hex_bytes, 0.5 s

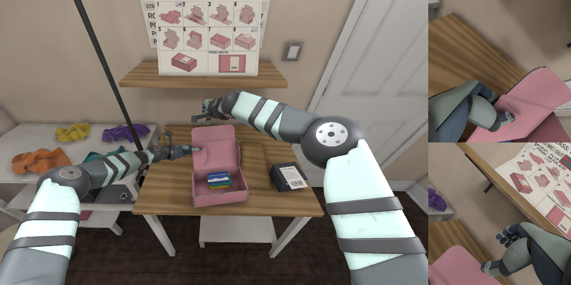R -34 373 572, -20 92 34, -16 -37 91, 50, tips 13 8 105, 18 71 105, 3 71 105, -11 71 102. L -68 526 540, 99 10 8, 12 -60 -79, 3, tips 14 -18 104, 17 -33 102, 4 -35 104, -10 -45 100. Base. Head 0 42. Camera 1458, 0 67 74, 100 0 0

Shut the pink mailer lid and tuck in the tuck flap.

7FE8038058008008005EA8008008008008008008008008008008008007FE91A7F884F807A8CFFF800800800800800800800800800800800800800800800800800
